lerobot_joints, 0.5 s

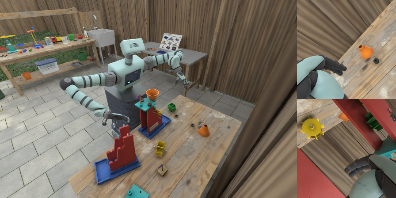R joints 105 122 -122 129 92 40 -116, 521 -422 237, 93 -36 0, 36 93 -1, 70, tips 13 -2 105, 18 80 106, 4 81 105. L joints 107 71 -66 116 104 -101 102, 559 160 274, 0 0 -100, -100 0 0, 81, tips 13 10 103, 18 -89 104, 3 -90 105. Torso joints 125. Base. Camera 1066 -725 867, -57 57 -59, 72 69 -3
{"right_j1.pos": 105.2, "right_j2.pos": 122.3, "right_j3.pos": -121.7, "right_j4.pos": 129.2, "right_j5.pos": 92.3, "right_j6.pos": 39.7, "right_j7.pos": -116.0, "right_grip.pos": 87, "right_thumb_x.pos": 12.8, "right_thumb_y.pos": -2.2, "right_thumb_z.pos": 104.5, "right_index_x.pos": 18.1, "right_index_y.pos": 80.4, "right_index_z.pos": 105.6, "right_middle_x.pos": 3.8, "right_middle_y.pos": 80.6, "right_middle_z.pos": 105.2, "left_j1.pos": 106.7, "left_j2.pos": 71.2, "left_j3.pos": -66.0, "left_j4.pos": 116.0, "left_j5.pos": 103.6, "left_j6.pos": -100.5, "left_j7.pos": 101.7, "left_grip.pos": 100, "left_thumb_x.pos": 12.8, "left_thumb_y.pos": 10.3, "left_thumb_z.pos": 103.3, "left_index_x.pos": 17.8, "left_index_y.pos": -89.0, "left_index_z.pos": 104.3, "left_middle_x.pos": 3.4, "left_middle_y.pos": -89.5, "left_middle_z.pos": 105.3, "t1.pos": 125.2, "forward.pos": 0.0, "left.pos": 0.0, "turn_left.pos": 0.0}

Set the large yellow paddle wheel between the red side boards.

{"right_j1.pos": 106.3, "right_j2.pos": 127.9, "right_j3.pos": -112.6, "right_j4.pos": 131.3, "right_j5.pos": 99.2, "right_j6.pos": 28.0, "right_j7.pos": -112.2, "right_grip.pos": 76, "right_thumb_x.pos": 12.8, "right_thumb_y.pos": 2.8, "right_thumb_z.pos": 104.5, "right_index_x.pos": 18.1, "right_index_y.pos": 76.4, "right_index_z.pos": 105.6, "right_middle_x.pos": 3.8, "right_middle_y.pos": 75.6, "right_middle_z.pos": 105.2, "left_j1.pos": 106.7, "left_j2.pos": 71.3, "left_j3.pos": -66.0, "left_j4.pos": 116.1, "left_j5.pos": 103.6, "left_j6.pos": -100.6, "left_j7.pos": 101.7, "left_grip.pos": 100, "left_thumb_x.pos": 12.8, "left_thumb_y.pos": 10.3, "left_thumb_z.pos": 103.3, "left_index_x.pos": 17.8, "left_index_y.pos": -89.0, "left_index_z.pos": 104.3, "left_middle_x.pos": 3.4, "left_middle_y.pos": -89.5, "left_middle_z.pos": 105.3, "t1.pos": 125.2, "forward.pos": 0.0, "left.pos": 0.1, "turn_left.pos": 0.0}
